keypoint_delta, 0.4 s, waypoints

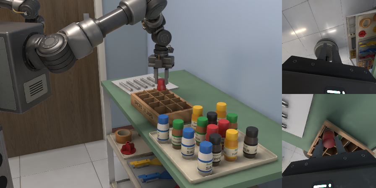R 84 489 1406, 0 100 0, 93 0 -36, 36. L -526 443 1590, 0 100 0, 99 0 -16, 16. Base. Camera 1375, -1 36 93, 100 2 0

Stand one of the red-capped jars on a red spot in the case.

R500501500487500505513500495 L500500500 B500500500
